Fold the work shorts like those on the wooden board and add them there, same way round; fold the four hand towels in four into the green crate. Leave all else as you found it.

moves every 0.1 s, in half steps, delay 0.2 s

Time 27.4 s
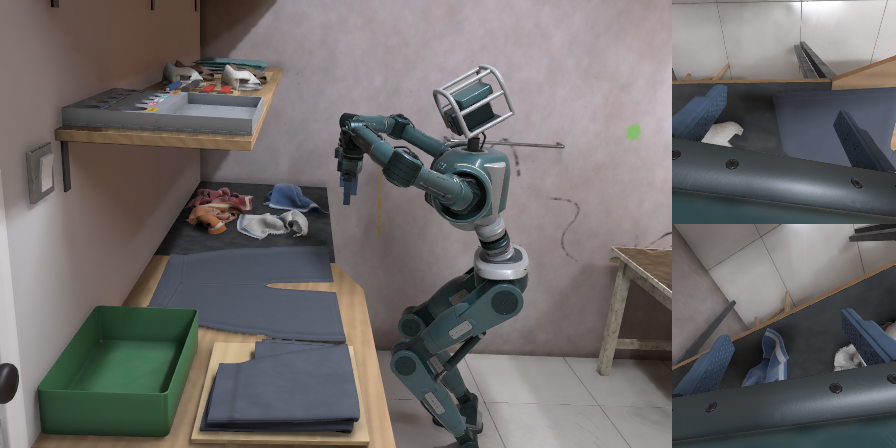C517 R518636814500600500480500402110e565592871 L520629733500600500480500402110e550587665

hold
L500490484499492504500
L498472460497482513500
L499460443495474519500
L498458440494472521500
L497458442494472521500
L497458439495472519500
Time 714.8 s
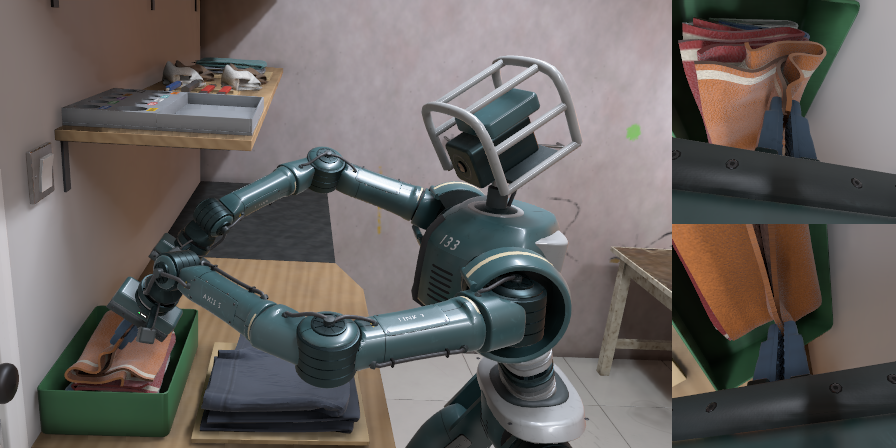C517 R416636549445583497417445496004e499577602 L414638506446579527417445496005e505603448

R506504499501500496500 L506502499499500494500
hold
hold
hold
R484480500499502514500 L488484499502500514500
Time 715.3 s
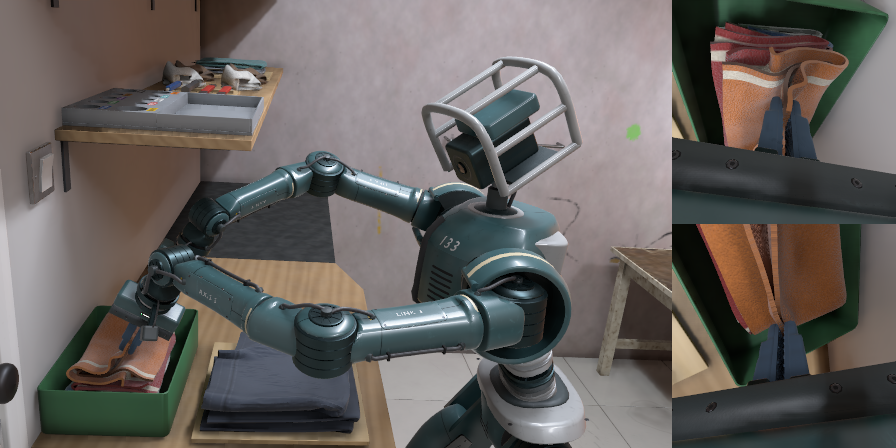C517 R420639549454589498411454495004e498578601 L417640506455586526411455496005e504601451

R470460499498502529500e508472506 L476466499501502528500
R466450498497500533500e509466505 L473456499501502534500
R466450498497498533500e508474506 L473456499503502535500
R468452498499500530500 L478458498503504532500
R476452499499500527500 L486460499502504527500
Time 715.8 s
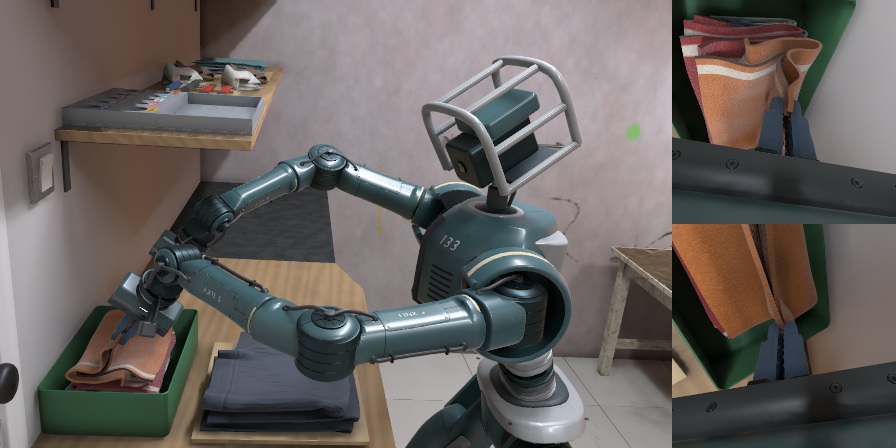C517 R414632549440580497420440497004e500574602 L413634506442577527420441496005e506601447

R480452497497500526500 L487458500500502526500
R480452500497500526500 L487458500500502526500
R478452498499500524500 L487458500500502526500
R481452498500500526500 L490458500502502527500
R496446499499500527500 L500450500502502527500
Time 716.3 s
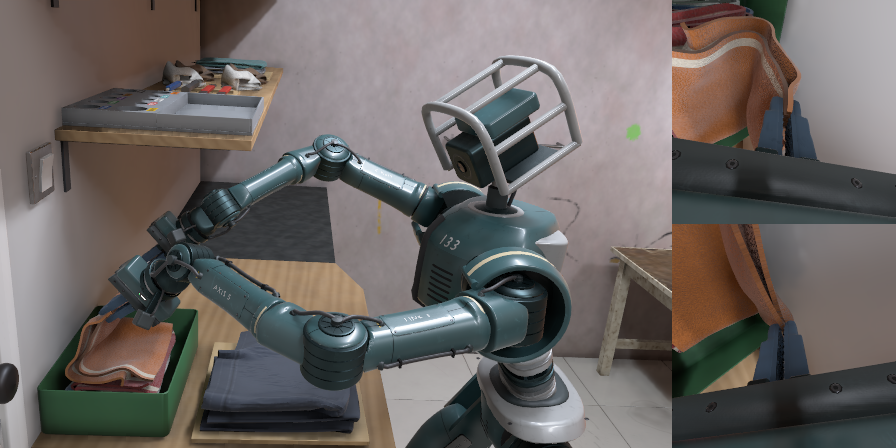C517 R408619548422562496438422498004e502569603 L408623506425559529438422497005e508601442

R510440500498500529500 L510442500499500527500
R516436502498500529500 L516436502498500529500
R519438502499500527500e516474518 L519436502498500529500
R527442501500500523500e519472518 L527444501499500524500
R539446502500500520500e520474523 L539448502500500520500
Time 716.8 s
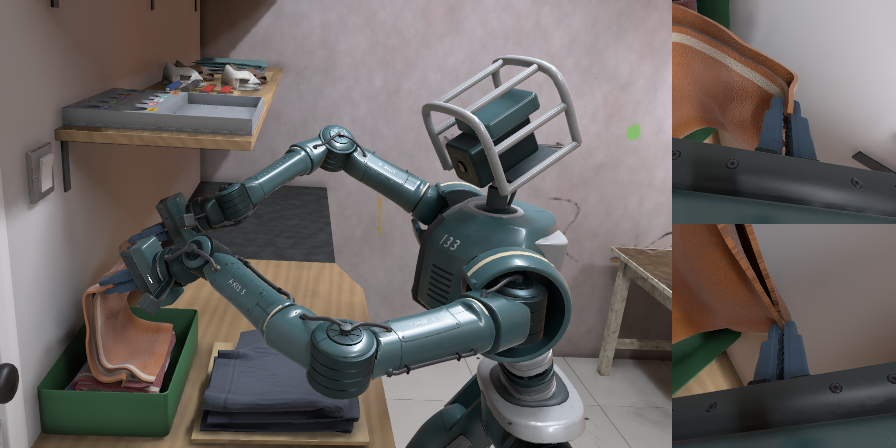C517 R407604548409540496460409498004e505564606 L409608506413538530459409498005e511601437

R543448503498500519500e520478526 L543448503500500520500
R542450505498500519500e520478523 L542448505498500519500
R540458504499500514500 L542458505499500514500
R541466506500500510500 L542464505499500512500
R541470506500500510500 L541470506500500510500
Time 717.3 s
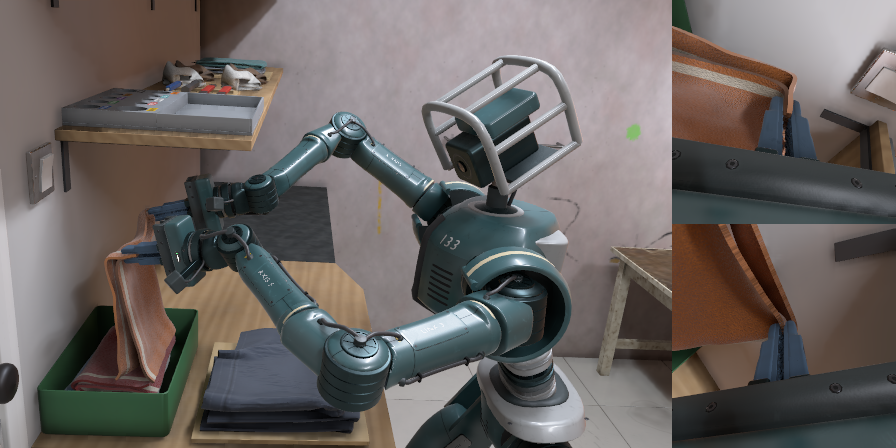C517 R417589549403522495478402499003e510557612 L419594506407521530478402499005e515601431

R541472506500500510500 L541470506501500508500
R540484504 L539484505e510490487
R540496504500500500500 L540498504
R542504505 L542504505
R539504505501500498500e515488510 L539504505500500497500
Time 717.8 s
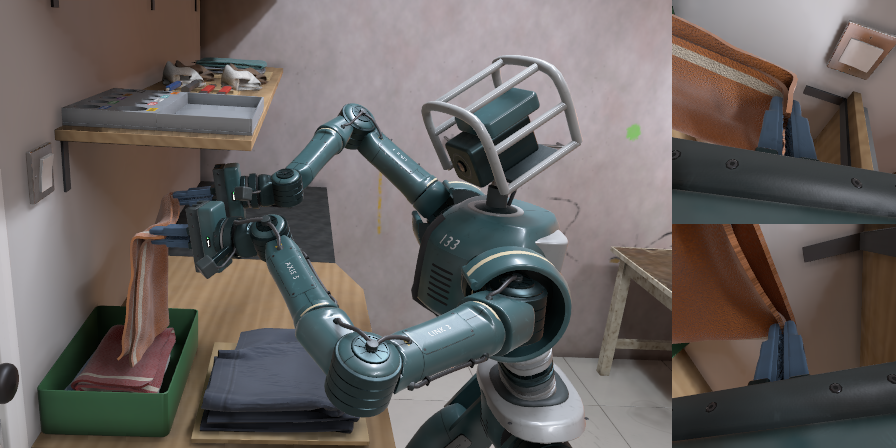C517 R429582550401514495486401499003e515553618 L431586508405513530486401499005e517599428

R523502503 L523504503
L507502501
hold
hold
hold
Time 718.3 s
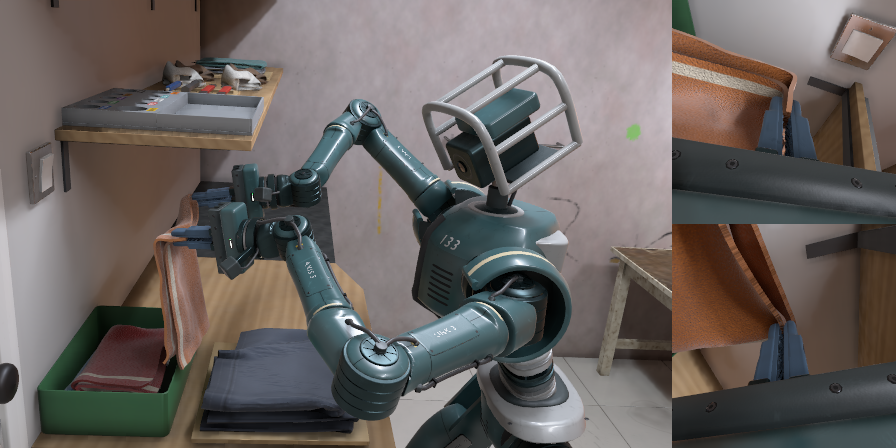C517 R437582551401515495485401499003e518551620 L439587508406515529484401499005e519599425

hold
hold
hold
R504510501500500497500 L506508499500500500500
R507518501499500494500 L510518500501500496500
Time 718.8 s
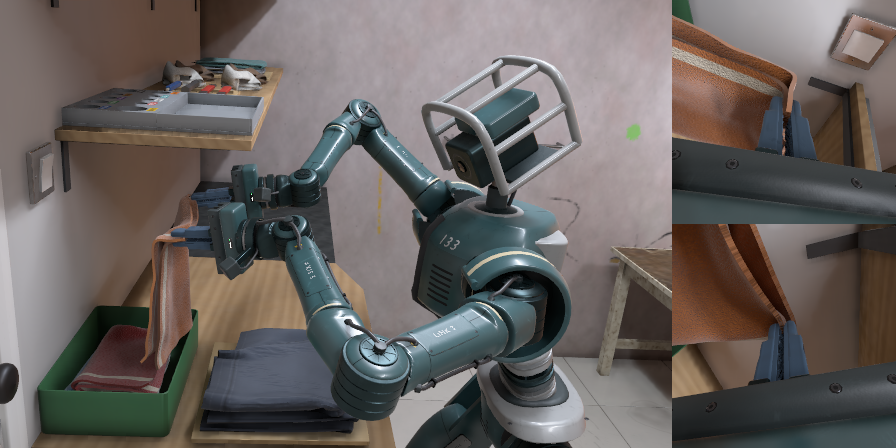C517 R436582551401515495485401499003e518551620 L438587508406515530484401499005e519599425

R509522502499502494500 L513524500501500493500
R509524502501502493500 L514524501501500493500
R508526499501500493500 L512524501499500494500
R508526499501500493500 L512526501501500493500
R510528500501500493500 L512528501501500493500
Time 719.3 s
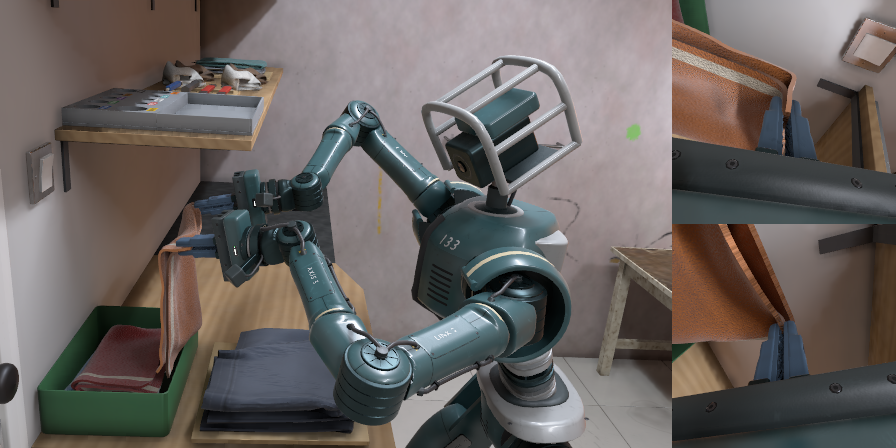C517 R438587551402520496480402499003e517552620 L441592508406519530480402499005e520601425

R507528501501500493500 L507526501501500493500
R487518500499500494500 L486518499499500494500
R467508500501500496500e495502491 L462508496499500494500
R458504498501500496500 L451504497501500496500
R457502497499500494500 L451502497501500496500
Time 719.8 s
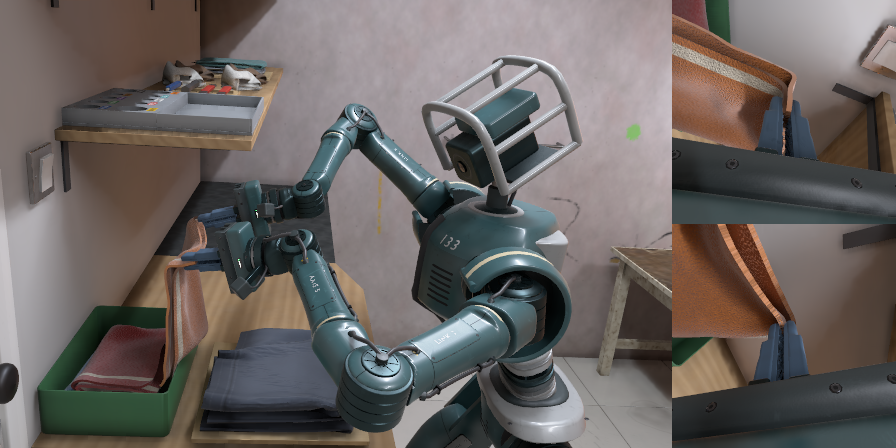C517 R439594551404526496474403499003e515554620 L442598509408524530474403499005e520603424

R451504497499498494500 L448502498501500496500
R447504496501498496500 L446504498501500496500
R444506497501500496500 L444506497499500494500
R444508497499500494500e484510475 L442508496499500494500
R441516497501500493500 L442516496501500493500
